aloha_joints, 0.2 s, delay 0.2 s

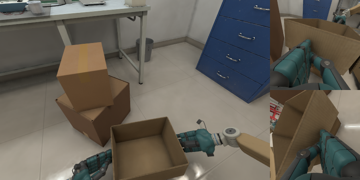R joints -2 49 77 124 -54 30, 406 -416 176, 45 67 -59, 24 -73 -65, 0, tips 0 16 179, 43 28 197, 14 28 197, -14 28 197, -43 28 197. L joints 30 9 58 93 -72 -16, 506 4 160, 15 -96 -22, -96 -20 18, 0, tips 0 -14 179, 43 -25 197, 14 -25 197, -14 -25 197, -43 -25 197. Torso joints 25. Head -26 43. Camera 250 -37 912, 65 -32 -69, -44 -90 0
[0.518, 0.151, 1.019, 1.623, -1.261, -0.286, 0.00, 0.000, -0.014, 0.179, 0.043, -0.025, 0.197, 0.014, -0.025, 0.197, -0.014, -0.025, 0.197, -0.043, -0.025, 0.197, -0.043, 0.861, 1.345, 2.172, -0.951, 0.528, 0.00, 0.000, 0.016, 0.179, 0.043, 0.028, 0.197, 0.014, 0.028, 0.197, -0.014, 0.028, 0.197, -0.043, 0.028, 0.197, 0.025, -0.451, 0.752]

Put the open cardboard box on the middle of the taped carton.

[0.538, 0.142, 1.003, 1.598, -1.282, -0.284, 0.00, 0.000, -0.040, 0.159, 0.043, -0.009, 0.194, 0.014, -0.011, 0.195, -0.014, -0.011, 0.195, -0.043, -0.017, 0.196, -0.017, 0.845, 1.314, 2.179, -0.997, 0.512, 0.00, 0.000, 0.043, 0.157, 0.043, 0.001, 0.192, 0.014, 0.018, 0.196, -0.014, 0.018, 0.196, -0.043, 0.001, 0.192, 0.024, -0.450, 0.752]
